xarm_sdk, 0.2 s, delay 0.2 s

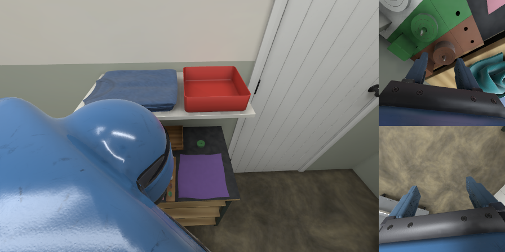R 516 -396 -7, 0 0 -100, 0 100 0, 94. L 165 784 81, -2 18 -98, -99 -13 0, 55. Head 52 46. Camera 80 63 776, 43 55 -72, 78 -62 0
right.set_servo_cartesian([516.2, -395.9, -6.9, -180.0, 0.0, -180.0])
right.set_gripper_position(850)
left.set_servo_cartesian([165.3, 783.7, 80.6, 179.9, 10.5, -82.8])
left.set_gripper_position(498)
head.move(51.5, 45.7)

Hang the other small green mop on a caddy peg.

right.set_servo_cartesian([516.4, -396.0, -7.0, -180.0, 0.0, -180.0])
left.set_servo_cartesian([218.1, 741.3, 85.9, 179.9, 10.6, -88.5])
left.set_gripper_position(525)
head.move(51.4, 45.8)
